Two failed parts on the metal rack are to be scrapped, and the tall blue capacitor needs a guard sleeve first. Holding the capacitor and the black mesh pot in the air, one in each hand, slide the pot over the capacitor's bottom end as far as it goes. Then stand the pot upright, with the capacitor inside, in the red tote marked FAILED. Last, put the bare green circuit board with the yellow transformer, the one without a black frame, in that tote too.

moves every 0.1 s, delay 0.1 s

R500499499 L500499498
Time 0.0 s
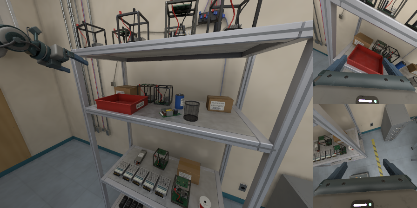C517 R626581278515587547586513450110e645525166 L400496390526537589594470485110e355521270

R500497498 L500496498
R500490498e500492500 L500490498e500491500
R500481498e500483500 L500481498e500482500
R500472499e498471500 L500472498e501472499
R500468499e496465500 L500468498e503467498
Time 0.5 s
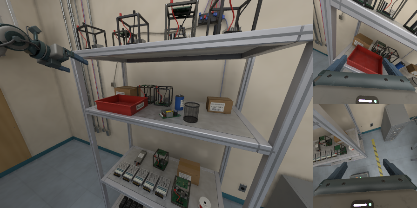C517 R626581278515587547586513450110e644524166 L400495390526537589594470485110e356521269

R500469499e497466500 L499468499e503467498
R500470498e498469500 L499469499e502469499
R500472499e500473500 L500471498e500473500
R500474499e501475500 L500473498e499475501
R500478499e505482501 L501478498e497482503
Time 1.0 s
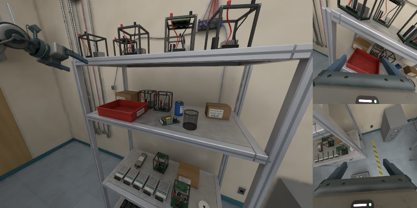C517 R626580278515587547586513450110e643523166 L400494390526537589594470485110e356519269

Re505491501 L500486498e496490504
hold
hold
L500498499
hold
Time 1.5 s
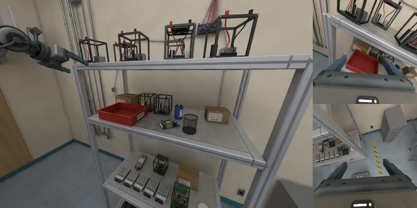C517 R626582278514587547586513450110e645525166 L400496390526537589594470485110e355522270

R500498498
hold
R499501499500500501500 L502501498500501500500
R497507501501500504500 L509509499499503500500
R493515505502500509500 L518521500498506500500
R489525509503500515500 L531534501496509500500
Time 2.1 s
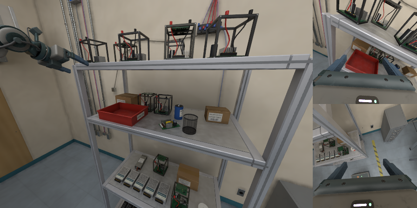C517 R626583279512587547585515450110e647530167 L401498391527538588594470484110e355523271

R486532512503500520500 L541543501496512500500
R483536515504499522500 L547548500495514500500
R481536517505499522500 L549550498495515499500
R479533519507499522500 L550550496495516497500
R479528521510500520500 L549549493495516495500
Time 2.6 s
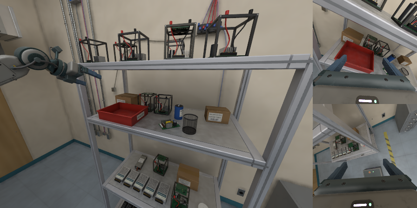C517 R618597285486584552577542452110e654559170 L419517391543543579590468469110e352538282

R479524523513501517500 L548546492495515493500
R479520526515502513500 L549543491495515492500
R481515529518504509500 L552540489495516490500e507548530
R482510530520506506500 L556539487495517489500e512557533
R485505527522508502500 L560536486497517487500e520570539
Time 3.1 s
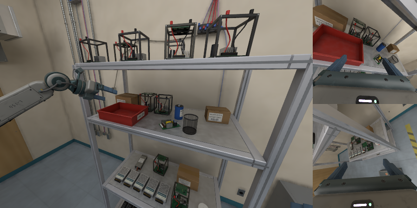C517 R610607296471567569564567462110e651595175 L441537388565542564576456452110e354560295

R487501523522509500500 L560532486499518487500e530579544
R490497517522509498500 L561527488503518490500e546590551
R492494511522509497500 L563523490507518493500
R495492506522508497500 L567519493510517497500
R497491503523507497500 L570516495513516501500
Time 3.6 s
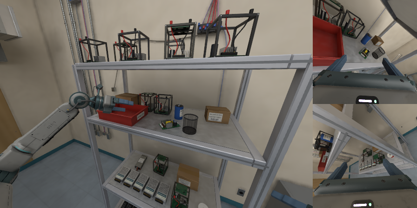C517 R605607305482541589561576478110e641615174 L468550384584530545554448434110e374596316

R499489500523505497500 L572512496515515504500
R499488497523503497500 L572511497516514507500
R498487495523500497500 L570510497516514508500
R497487494523497498500 L569510497515513509500
R496487493523494498500 L568509498515513509500
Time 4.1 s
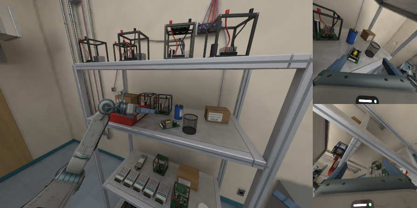C517 R604603306487510599564577501110e633620166 L497556384591528531540468414110e418618334

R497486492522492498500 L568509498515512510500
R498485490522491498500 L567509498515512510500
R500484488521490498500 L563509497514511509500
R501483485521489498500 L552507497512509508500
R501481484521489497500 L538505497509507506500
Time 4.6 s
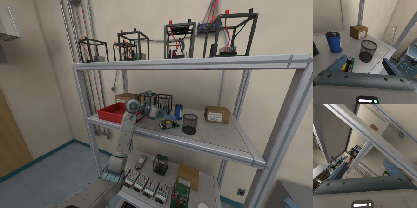C517 R603597303475478594563570533110e631619162 L526561384591536522526493404110e458621336

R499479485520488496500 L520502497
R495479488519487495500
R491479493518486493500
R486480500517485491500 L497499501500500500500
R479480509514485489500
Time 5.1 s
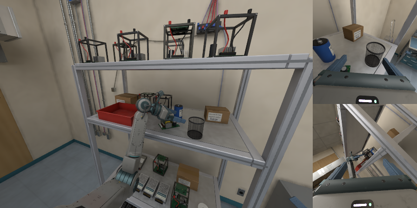C517 R602589298457455578558552562110e630625167 L534562383590538520521500402110e465621335

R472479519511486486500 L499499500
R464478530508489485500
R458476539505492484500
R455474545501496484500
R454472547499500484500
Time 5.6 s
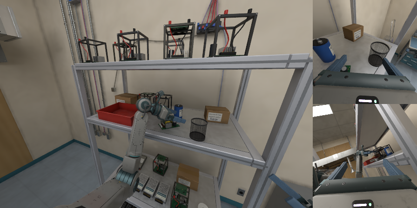C517 R589580309435456562554530579110e615647199 L534562383590539520522500402110e465621335

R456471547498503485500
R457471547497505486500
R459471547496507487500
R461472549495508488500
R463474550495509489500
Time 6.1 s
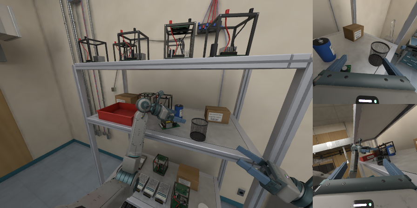C517 R571569329430472566563521575110e594653240 L534562383590538520522500402110e466621335

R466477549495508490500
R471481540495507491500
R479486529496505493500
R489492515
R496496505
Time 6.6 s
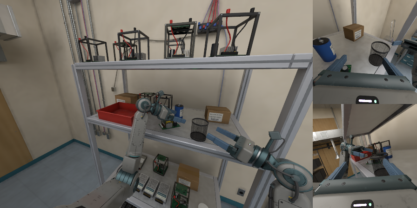C518 R559561347435486574572517567110e574645265 L534562383590538520521500402110e466621334

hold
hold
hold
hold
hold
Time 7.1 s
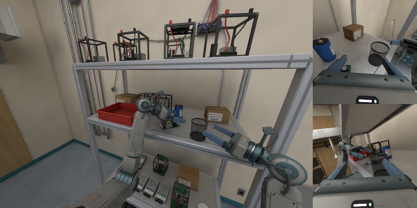C517 R558560349435487575573517566110e572645266 L534562383590538520521500402110e466621335

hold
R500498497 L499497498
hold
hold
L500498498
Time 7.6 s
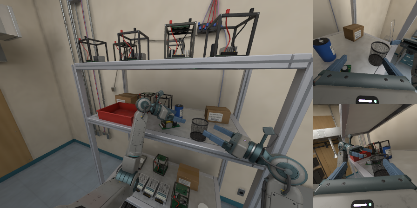C517 R558560348435487575573517566110e572645266 L533561383590538520521500402110e465620335

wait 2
L504499491
L508499482
L514500470
L520501462
L525503465
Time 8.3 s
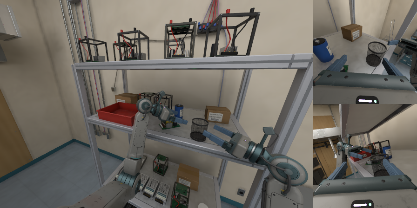C518 R558560348435487575573517566110e573645265 L536562377590538520522500402110e472623331

L529506474
L532510487
L533512497
L531512503
L528511505
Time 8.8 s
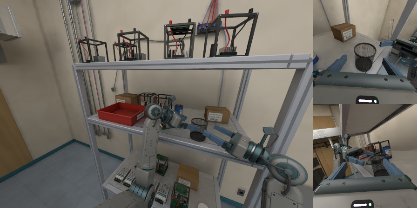C517 R558560348435487575573517566110e572645266 L549566370590538520521500402110e488626322

L524509504
L521508503501500500490
L516505502
L511503501500500500460
L506501500500500499460
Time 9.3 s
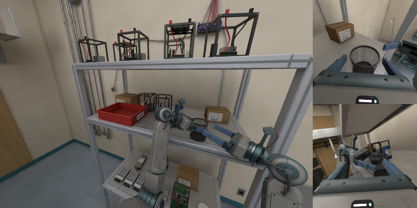C517 R558560348435487575573517566110e572645266 L559570372590538520521501402093e495626317

L502500500500500499460
L500500500500500500490
L500500500500500500490
L500500500500500500490
hold
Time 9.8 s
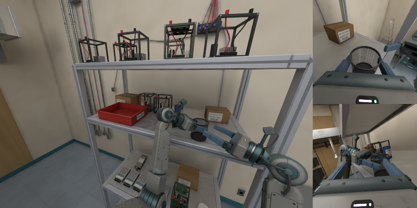C517 R558560348435487575573517566110e572645266 L560570372590538520521500402079e496626317

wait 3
L497495498
L494490496
L485483490500503500500
L475479483500507500500
L463481472501512499500
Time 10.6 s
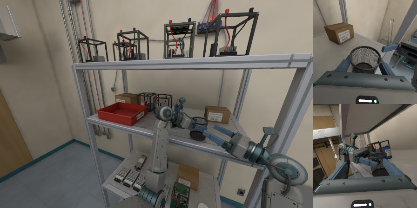C517 R558560348435487575573517566110e572645266 L556566369591538517518500402079e493625320

R497498500 L453486465501515499500
R494496507499501498500 L447494460500518500500
R491494518498502497500 L445501458499519500500
R486491532497503495500 L446510460498520500500
R482488545496503492500 L449518463497519500500
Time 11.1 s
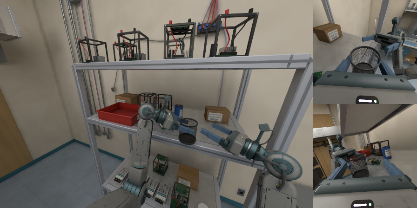C517 R556559354436490576575516565110e568642271 L536564354593538495494500400079e470628328

R480486553495502490500 L458520470496516501500
R481485557494501490500 L468518478496512501500
R485485558493501490500 L482511486497508501500
R489485558493500489500 L493505492498504500500
R492486558493499489500
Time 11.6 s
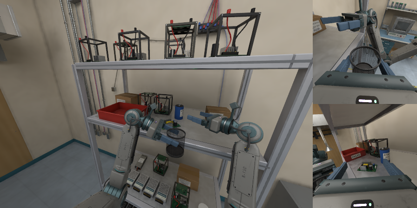C518 R549553378437506577577510563110e561623288 L524571345590538478478495403079e453632327

R493487559494499489500
R493488560495499490500
R493490560495498491500
R494494560496497492500
R496498559497497493500
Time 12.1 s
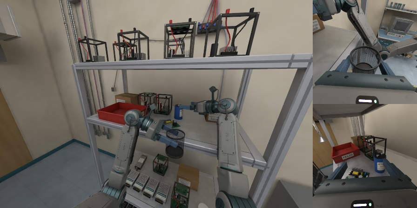C518 R544549405436522574576504565110e564600300 L524571345590537477478495403079e452632327

R499502556499498495500
R501504551500498496500
R503505539
R504504526
R504502513
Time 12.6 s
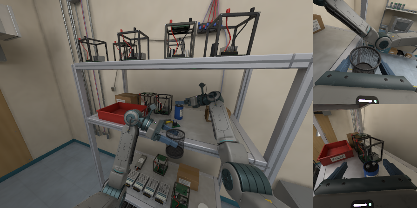C518 R543551425434526571573500568110e568578306 L524571345590537477478495403079e452632327

R503500504501501500500
hold
hold
hold
hold
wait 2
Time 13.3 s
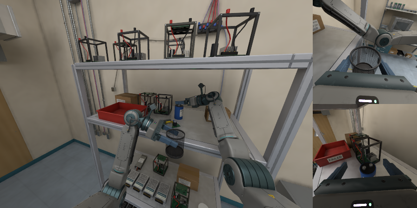C518 R544552427435526571574500567110e568576306 L523571345590537477477495403079e452632327

R501498497 L502499497
hold
hold
L501498498
R501498497
hold
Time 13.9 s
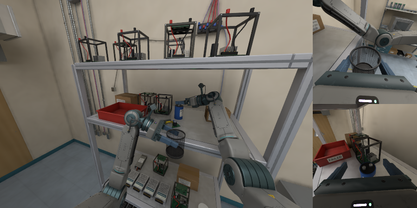C518 R544552427435526572574500567110e568576306 L524571345590537477477495403079e452633327

hold
R499502499
R498507502
R496513506
R495517509500500500478
R495518509
R496516508
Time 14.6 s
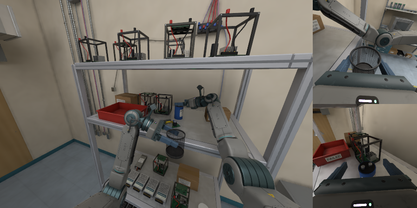C518 R543557430435526571574500567110e568575306 L524571345590537477478495403079e452632327

R497512505
R498507502
hold
R500500497500500500460
R500500497500500500460
